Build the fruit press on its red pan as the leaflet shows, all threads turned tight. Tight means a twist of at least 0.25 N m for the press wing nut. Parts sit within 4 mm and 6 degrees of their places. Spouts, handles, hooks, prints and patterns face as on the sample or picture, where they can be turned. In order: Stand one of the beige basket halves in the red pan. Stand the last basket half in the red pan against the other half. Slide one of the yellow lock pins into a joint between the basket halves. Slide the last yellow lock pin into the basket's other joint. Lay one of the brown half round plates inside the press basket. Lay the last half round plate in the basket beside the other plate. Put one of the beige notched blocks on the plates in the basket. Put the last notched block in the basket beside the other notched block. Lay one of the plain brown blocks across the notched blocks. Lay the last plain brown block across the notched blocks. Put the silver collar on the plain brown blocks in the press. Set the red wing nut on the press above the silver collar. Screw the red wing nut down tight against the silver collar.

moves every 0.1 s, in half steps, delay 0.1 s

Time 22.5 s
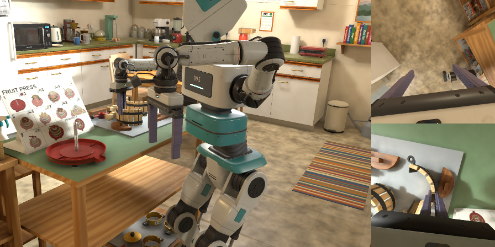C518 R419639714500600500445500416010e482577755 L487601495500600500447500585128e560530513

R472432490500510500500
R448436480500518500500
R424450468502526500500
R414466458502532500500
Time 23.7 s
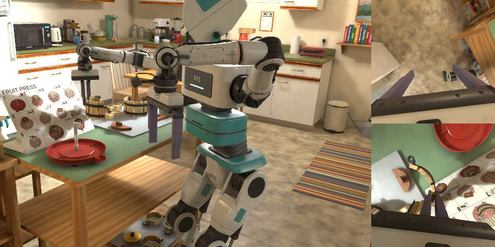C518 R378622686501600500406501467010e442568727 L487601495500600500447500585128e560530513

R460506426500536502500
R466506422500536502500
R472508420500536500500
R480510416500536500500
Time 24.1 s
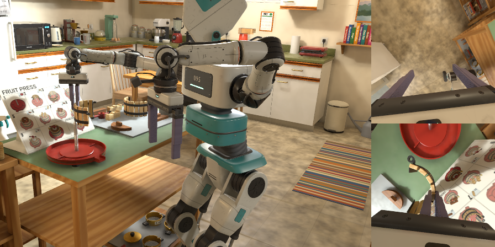C518 R370624669500600500400500495010e433567712 L487601495500600500447500585128e560530513

R486510412500534500500
R492512410500534500500
R499514408500536500500
R505516404500536502500
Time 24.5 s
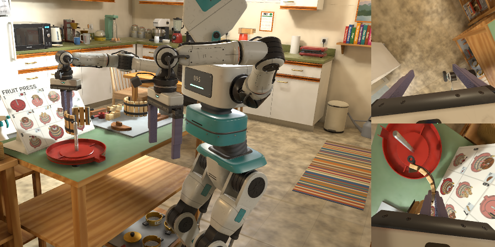C518 R367627649501600500402501522010e427567696 L487601495500600500447500585128e560530513

R509516402500534502500
R513518408500532500500
R514518420500528500500
R512516444500518500500
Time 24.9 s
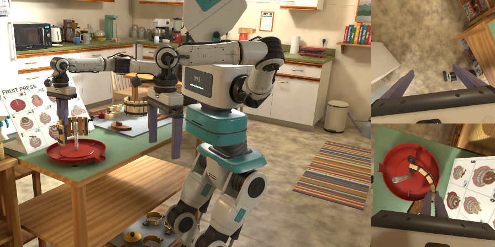C518 R369631629500600500411500546010e426569680 L487601495500600500447500585128e560530513

R508512468500510500500
R504506488
R502500496
R500498500498500498500
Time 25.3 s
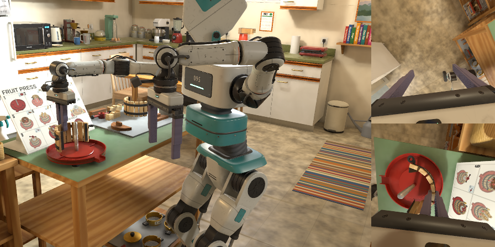C518 R371634622500600501415499552010e426570673 L487601495500600500447500585128e560530513

hold
hold
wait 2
R502504500
R502510498500498500500
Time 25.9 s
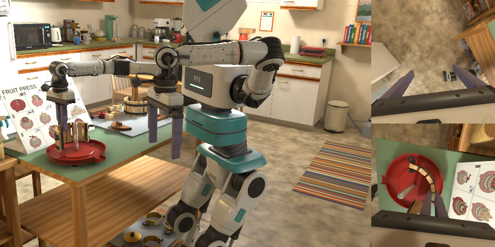C518 R371634622500600500415500552010e426570673 L487601495500600500447500585128e560530513

R502516496
R502518494
R502516496
R504510498
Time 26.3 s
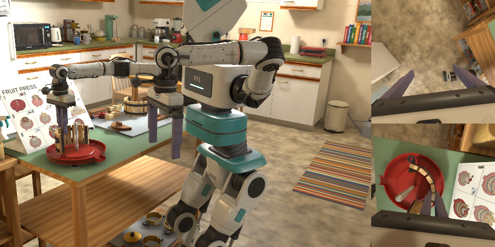C518 R371637621500600500414500552010e426572672 L487601495500600500447500585128e560530513

hold
hold
R500498500
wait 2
R500500500500500502520
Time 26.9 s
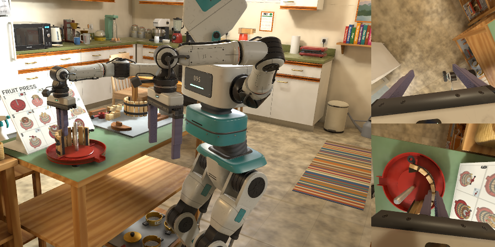C518 R371639621500600500414500552010e426572673 L487601495500600500447500585128e560530513

hold
hold
hold
hold
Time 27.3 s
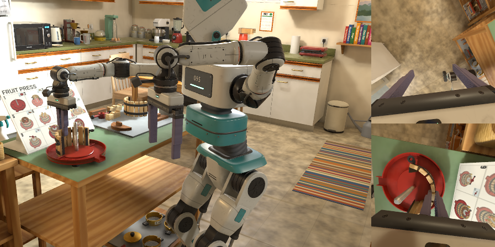C518 R371639621500600500414499552010e426572673 L487601495500600500447500585128e560530513

hold
hold
hold
R500486500
R500470500
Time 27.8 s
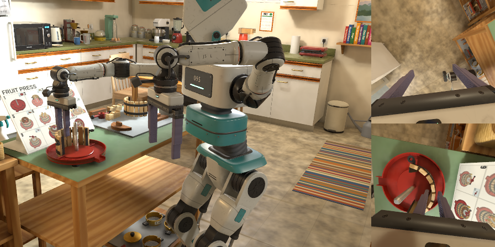C518 R371639621499600500414499552030e426572673 L487601495500600500447500585128e560530513

R502456500
R504452504500502498500
R508462522500508500500
R516476546500516500500
